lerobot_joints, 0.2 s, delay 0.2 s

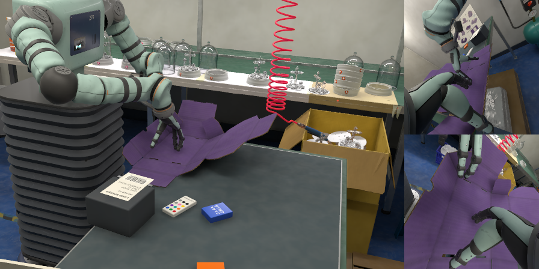R joints 58 53 -66 103 89 -74 23, 445 -154 859, -16 -28 -95, 50 81 -32, 81, tips 13 -11 103, 18 89 104, 4 89 106. L joints 28 22 -45 124 50 -90 44, 362 -15 895, 8 -10 -99, -64 76 -13, 81, tips 13 10 103, 18 -88 105, 3 -89 106. Torso joints 281. Base. Camera 899 -1275 1416, -26 88 -39, 95 30 4
{"right_j1.pos": 58.1, "right_j2.pos": 52.7, "right_j3.pos": -66.2, "right_j4.pos": 102.8, "right_j5.pos": 89.4, "right_j6.pos": -74.5, "right_j7.pos": 23.2, "right_grip.pos": 100, "right_thumb_x.pos": 12.7, "right_thumb_y.pos": -10.7, "right_thumb_z.pos": 103.2, "right_index_x.pos": 17.7, "right_index_y.pos": 88.9, "right_index_z.pos": 104.3, "right_middle_x.pos": 3.6, "right_middle_y.pos": 89.4, "right_middle_z.pos": 105.5, "left_j1.pos": 27.8, "left_j2.pos": 22.4, "left_j3.pos": -44.9, "left_j4.pos": 124.0, "left_j5.pos": 50.3, "left_j6.pos": -90.4, "left_j7.pos": 43.7, "left_grip.pos": 100, "left_thumb_x.pos": 12.9, "left_thumb_y.pos": 10.1, "left_thumb_z.pos": 103.3, "left_index_x.pos": 18.0, "left_index_y.pos": -87.6, "left_index_z.pos": 104.8, "left_middle_x.pos": 3.3, "left_middle_y.pos": -89.2, "left_middle_z.pos": 105.6, "t1.pos": 281.0, "forward.pos": 0.0, "left.pos": 0.0, "turn_left.pos": 0.0}

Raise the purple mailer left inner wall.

{"right_j1.pos": 58.3, "right_j2.pos": 51.8, "right_j3.pos": -66.9, "right_j4.pos": 101.6, "right_j5.pos": 89.9, "right_j6.pos": -75.2, "right_j7.pos": 23.1, "right_grip.pos": 100, "right_thumb_x.pos": 12.9, "right_thumb_y.pos": -10.9, "right_thumb_z.pos": 103.2, "right_index_x.pos": 17.6, "right_index_y.pos": 88.5, "right_index_z.pos": 103.7, "right_middle_x.pos": 3.7, "right_middle_y.pos": 100.0, "right_middle_z.pos": 104.1, "left_j1.pos": 28.9, "left_j2.pos": 11.8, "left_j3.pos": -48.1, "left_j4.pos": 113.4, "left_j5.pos": 40.3, "left_j6.pos": -97.8, "left_j7.pos": 56.0, "left_grip.pos": 100, "left_thumb_x.pos": 12.8, "left_thumb_y.pos": 10.2, "left_thumb_z.pos": 103.8, "left_index_x.pos": 18.0, "left_index_y.pos": -88.7, "left_index_z.pos": 104.6, "left_middle_x.pos": 3.4, "left_middle_y.pos": -88.9, "left_middle_z.pos": 105.5, "t1.pos": 280.8, "forward.pos": 0.1, "left.pos": -0.2, "turn_left.pos": 0.0}
